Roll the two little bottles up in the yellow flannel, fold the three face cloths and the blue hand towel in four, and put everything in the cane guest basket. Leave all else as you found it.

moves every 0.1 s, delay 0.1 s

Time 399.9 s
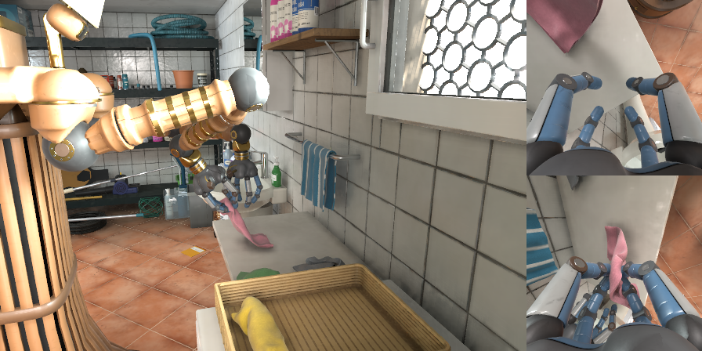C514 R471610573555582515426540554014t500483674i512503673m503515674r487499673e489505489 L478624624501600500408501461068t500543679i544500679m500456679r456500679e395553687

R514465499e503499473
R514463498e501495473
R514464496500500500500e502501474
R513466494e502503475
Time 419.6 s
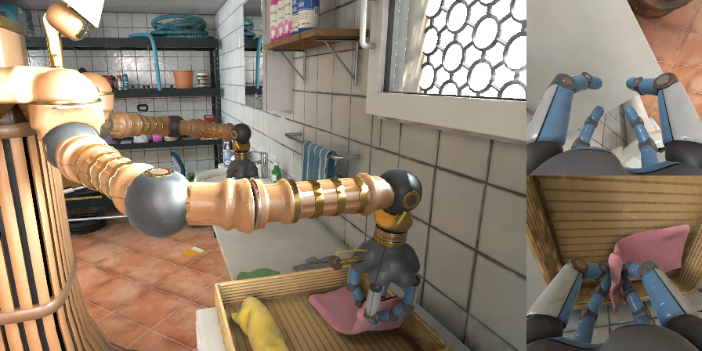C514 R558621420496599514551490585011t500484674i513502674m505515675r488501673e458546389 L478624624501600501408501461068t500543679i544500679m500456679r456500679e394553687

R503504489
R503503488498500499500
R503502487
R503502487498500499500
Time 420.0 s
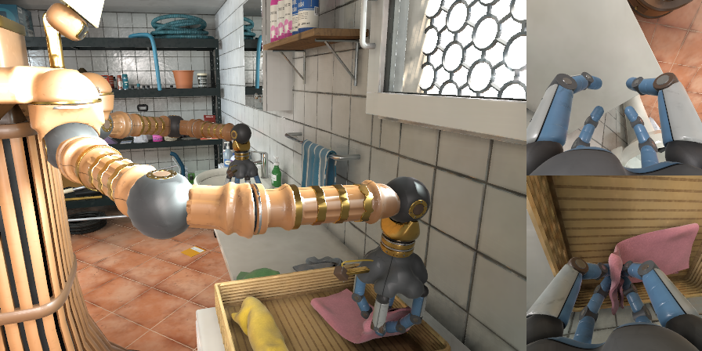C514 R560623414497599512551491586011t500484674i513502674m505515675r488501673e459547390 L478624624501600500408501461068t500543679i544500679m500456679r456500679e394553688

R502501488497501499500
R502500490
R501499492498500499500
R500499495
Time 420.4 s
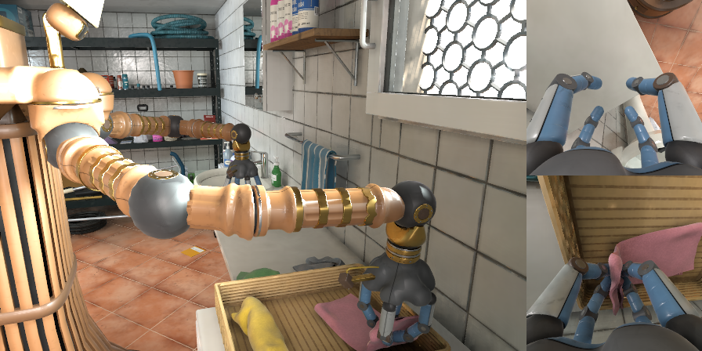C514 R562624409498600509551493586011t500484674i513502674m505515675r488501673e459547390 L478624624501600501408501461068t500543679i544500679m500456679r456500679e394553688

hold
hold
hold
R500497498499500500500
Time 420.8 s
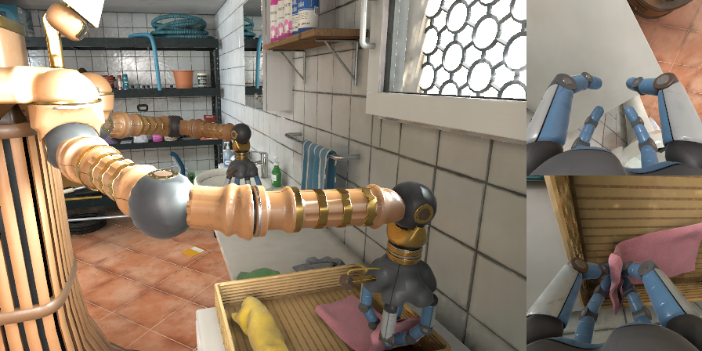C514 R562624408498600509551493586011t500484674i513502674m505515675r488501673e459547390 L478624624501600500408501461068t500543679i544500679m500456679r456500679e394553688

R500495496498500500500
R501492494498500499500
R501490491497500499500e504492503
R501489490496500499500e504488503
